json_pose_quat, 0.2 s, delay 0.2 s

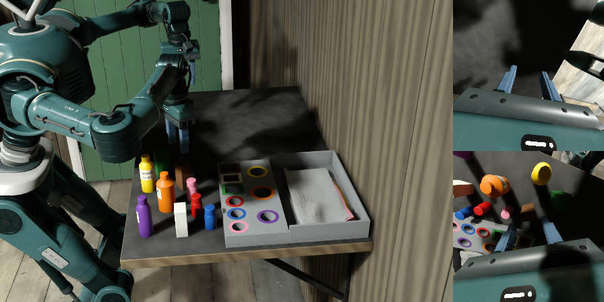R 383 -169 956, 0 0 -100, -48 88 0, 52. L 407 128 1005, 0 0 -100, -100 -4 0, 49. Base. Camera 405 -1355 1608, 7 86 -50, 99 -10 -3
{"right": {"position": [0.383, -0.169, 0.956], "rotation": [0.001, 0.250, -0.968, -0.001], "gripper": 0.052}, "left": {"position": [0.407, 0.128, 1.005], "rotation": [0.000, -0.722, 0.692, -0.003], "gripper": 0.049}, "base": [0.000, 0.000, 0.000]}

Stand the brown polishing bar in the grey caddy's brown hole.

{"right": {"position": [0.388, -0.167, 0.924], "rotation": [0.002, 0.235, -0.972, -0.002]}}
